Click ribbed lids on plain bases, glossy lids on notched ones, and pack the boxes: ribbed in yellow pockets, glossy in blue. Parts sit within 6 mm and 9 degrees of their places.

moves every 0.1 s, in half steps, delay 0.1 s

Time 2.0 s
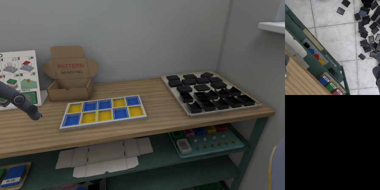C530 R418560309500600500450500414152t500408677i515590678m485590678e494442388

B498508584
B497509583
B497509581
B497508579
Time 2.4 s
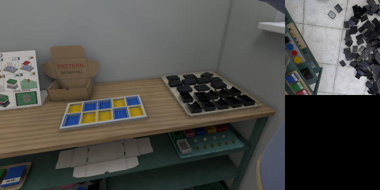C530 R411560262500600500473500404152t500408677i515590678m485590678e465442357

B498508576
B498507572
B498507568
B498507564
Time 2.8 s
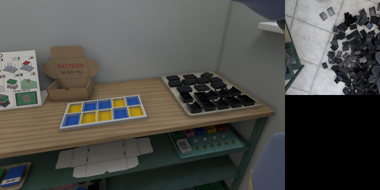C530 R415560219500600500495500400152t500408677i515590678m485590678e445442324

B498506559
B498505553
B498505548
B499504542
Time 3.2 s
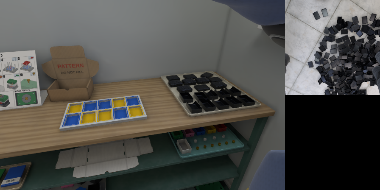C530 R424560188500600500512500401152t500408677i515590678m485590678e436442295

B499504535
B499503528
B499502521
B500501515
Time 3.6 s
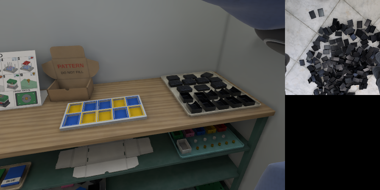C530 R432560171500600500522500403152t500408677i515590678m485590678e433442277

B500501508
hold
hold
R504500503498500498500t500501500i500499500m500499500
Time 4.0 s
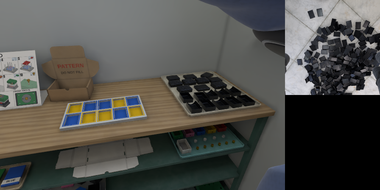C530 R434560167500600500524500403152t500408677i515590678m485590678e433442272

R503512515493504486500t500509500i500491500m500491500
R504524533487508475500t500512500i500488500m500488500
R500530551480512465500t500511500i500489500m500489500e454568619
R502532562476514458500t500509499i500490499m500490499e455582642
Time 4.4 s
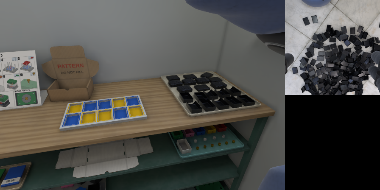C530 R434564172512599493520491402139t500418677i515580679m485580679e428448281

R503534566474514456500t500507500i500489500m500489500e459602653
R505532568474512458500t500506500i500489500m500489500
R504530570473514462500t500506500i500488500m500488500
R504530572475514462500t500507500i500489500m500489500
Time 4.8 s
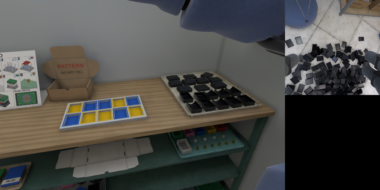C530 R435571186539588473504469405118t500427677i515568678m485568678e420467312

R503528576474514464500t500507500i500489500m500489500e511608649
R502528582474516466500t500508500i500496500m500496500e525602652
R503526586474516468500t500508500i500495500m500495500
R504526591475516471500t500509500i500496500m500496500
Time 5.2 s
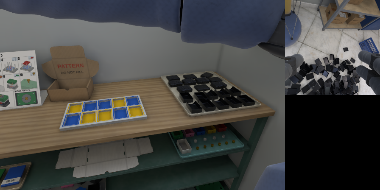C530 R436577203555569453484453413099t500436677i515557678m485557678e422489345

R506528595476516475500t500509500
R505524599476518477500t500503500i500496500m500496500e573576637
R508524604478520477500t500498500i500499500m500499500e584564633
R511524610478520479500t500501500e595552629
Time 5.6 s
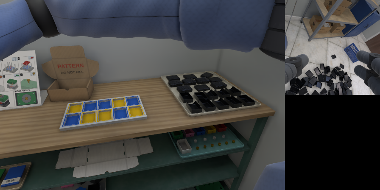C530 R436582224558549435464444426087t500444677i515553678m485553678e435508375

R509522616479520484500t500505500i500495500m500495500e602544622
R513520621480520486500t500504500i500500499m500500499e615536619
R514518623484522489500t500507499i500494499m500494499e619520611
R517516628485524491500t500500499i500502500m500502500e626508607
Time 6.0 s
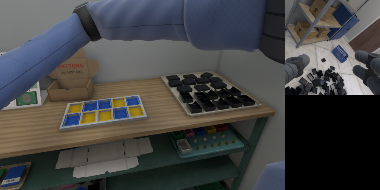C530 R438587249551531420446439442082t500446677i515551678m485551678e457517402

R519512628487524493500e630494597
R523512631489522496500t500497500e630486585
R525508629492522498500i500502500m500502500e632476575
R527506630496524499500e633466567
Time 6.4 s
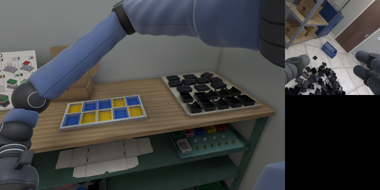C530 R441590278537522410435437458083t500446676i515552678m485552678e485516424

R529502630498524502500
R532498635498524502500
R534498635501524504500
R537494634503526505500e642452532
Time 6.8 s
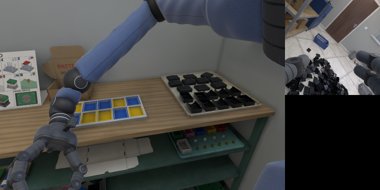C530 R447591307519521404429435472084t500446676i515553678m485553678e515507438

R541490631505526505500e644452523
R543488631507524505500e638450513
R545488631509524506500e634448504
R550486630511526506500
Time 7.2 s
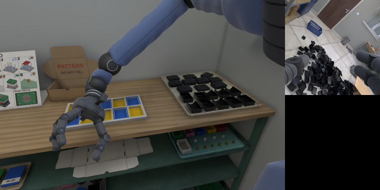C530 R455589336499525403428433483084t500446676i515553678m485553678e547496443

R555484631515526507500
R559482634517526505500
R562482637520526504500
R567482636524526505500e614434461
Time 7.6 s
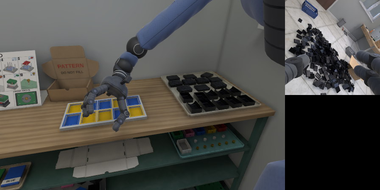C530 R466586366478535409428431490084t500446676i515553678m485553678e577482440

R568482632526524503500e602434457
R572484631527522497500
R576488629527522495500
R579492626530520492500
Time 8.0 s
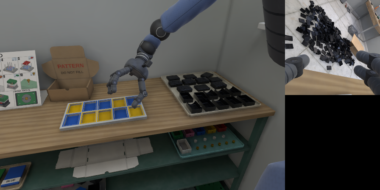C530 R482584396462552423427432491084t500446676i515553678m485553678e601465430

R582494622533520490500
R584494619533518486500
R587494615534516484500
R590494614536514481500
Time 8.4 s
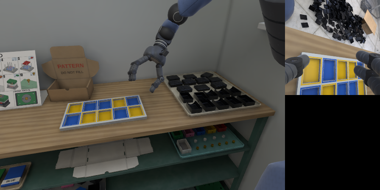C530 R500583424457570443420441487084t500446676i515553678m485553678e612448419

R594496613537512479500
R597496609536510474500
R599498605534510472500
R605500598535508468500
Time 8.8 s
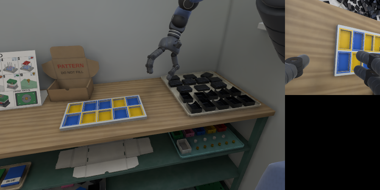C530 R521583450466588467411459481084t500446676i515553678m485553678e610431410

R610500593535504466500
R609500585531502465500
R604500574529502467500
R585502556522500472500
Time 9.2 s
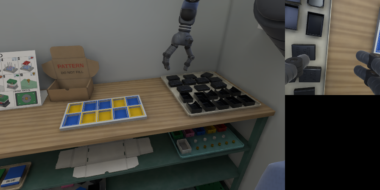C530 R546583470487599490404485478084t500446676i515553678m485553678e600419406

R562500535516498479500
R533502517509500485500
hold
hold
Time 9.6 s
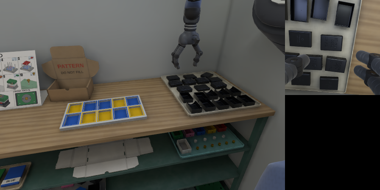C530 R558583478500600500403500477084t500446676i515553678m485553678e593414405

R497498495
hold
hold
R497498495
R495496493
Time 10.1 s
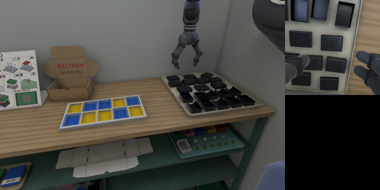C530 R558584478500600500403500477084t500446676i515553678m485553678e592414406

hold
hold
hold
R498522498
R498550498502498500500
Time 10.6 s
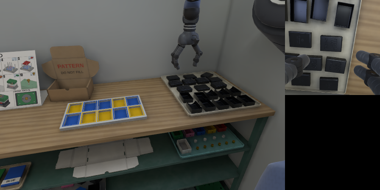C530 R557583477500600500403500477084t500446676i515553678m485553678e592414405

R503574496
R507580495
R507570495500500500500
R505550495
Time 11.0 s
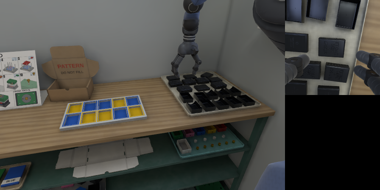C530 R558598477500600500403500476084t500446676i515553678m485553678e592423413

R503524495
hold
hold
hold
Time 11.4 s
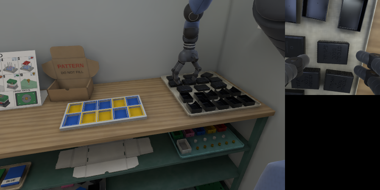C530 R559606477500600500403500476084t500446676i515553678m485553678e592428416

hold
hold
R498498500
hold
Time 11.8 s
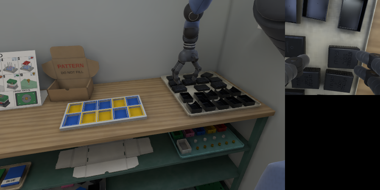C530 R559606477500600500403500476084t500446676i515553678m485553678e592428416

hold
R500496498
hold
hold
